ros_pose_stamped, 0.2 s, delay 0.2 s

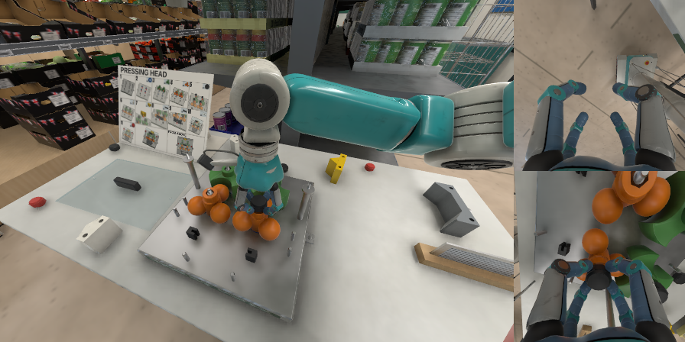R 348 -131 938, -1 0 -100, 34 -94 -1, 30, tips 0 -21 122, 20 0 121, 0 22 122, -23 0 122. L 271 421 1014, 1 0 -100, 67 -74 1, 54, tips 0 34 123, 33 0 123, 0 -34 123, -33 0 123. Base. Head -25 42. Camera 151 -36 1222, 67 -31 -67, -42 -91 0
right_pose: {position: {x: 0.3478, y: -0.1305, z: 0.9382}, orientation: {x: -0.985, y: -0.172, z: 0.005, w: 0.003}}
right_gripper: {position: 0.0299}
right_thumb: {thumb_x: 0.0000, thumb_y: -0.0214, thumb_z: 0.1218}
right_index: {index_x: 0.0204, index_y: 0.0000, index_z: 0.1214}
right_middle: {middle_x: 0.0000, middle_y: 0.0219, middle_z: 0.1221}
right_ring: {ring_x: -0.0228, ring_y: 0.0000, ring_z: 0.1220}
left_pose: {position: {x: 0.2711, y: 0.4206, z: 1.0143}, orientation: {x: 0.933, y: 0.361, z: 0.005, w: 0.003}}
left_gripper: {position: 0.0539}
left_thumb: {thumb_x: 0.0000, thumb_y: 0.0338, thumb_z: 0.1229}
left_index: {index_x: 0.0333, index_y: 0.0000, index_z: 0.1230}
left_middle: {middle_x: 0.0000, middle_y: -0.0336, middle_z: 0.1231}
left_ring: {ring_x: -0.0332, ring_y: 0.0000, ring_z: 0.1230}
base: {forward: 0.0000, left: 0.0000, turn_left: 0.000}
head: {pan: -0.436, tilt: 0.731}

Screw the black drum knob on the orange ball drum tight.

right_pose: {position: {x: 0.3497, y: -0.1279, z: 0.9405}, orientation: {x: -0.983, y: -0.183, z: 0.003, w: 0.003}}
right_gripper: {position: 0.0293}
right_thumb: {thumb_x: 0.0000, thumb_y: -0.0225, thumb_z: 0.1218}
right_index: {index_x: 0.0214, index_y: 0.0000, index_z: 0.1214}
right_middle: {middle_x: 0.0000, middle_y: 0.0228, middle_z: 0.1221}
right_ring: {ring_x: -0.0239, ring_y: 0.0000, ring_z: 0.1218}
left_pose: {position: {x: 0.2715, y: 0.4210, z: 1.0140}, orientation: {x: 0.933, y: 0.361, z: 0.005, w: 0.003}}
left_gripper: {position: 0.0540}
left_thumb: {thumb_x: 0.0000, thumb_y: 0.0331, thumb_z: 0.1230}
left_middle: {middle_x: 0.0000, middle_y: -0.0331, middle_z: 0.1232}
left_ring: {ring_x: -0.0331, ring_y: 0.0000, ring_z: 0.1232}
head: {pan: -0.434, tilt: 0.732}
